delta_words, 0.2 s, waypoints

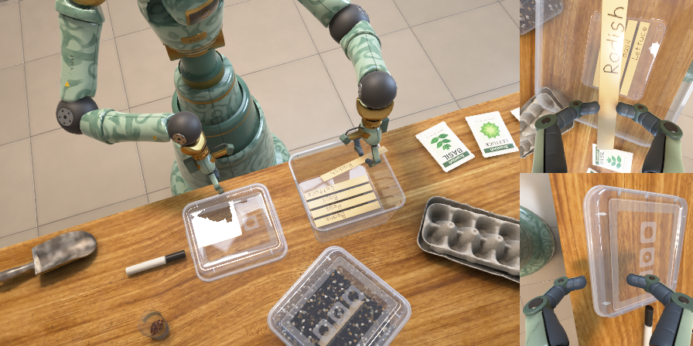R -165 956 482, 29 91 -29, 27 -37 -89, 34, tips 0 -23 85, 0 22 85. L 141 880 488, -6 95 -30, -43 25 87, 14, tips 0 14 85, 0 -11 85. Camera 1012, -7 88 47, 100 8 0

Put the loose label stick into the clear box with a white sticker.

R near 1 tipaway 0 close 1t500499500i500500501 L left 17 down 1 near 8 tipnear 1 cw 7 tipright 1 close 14t500498499i500504498
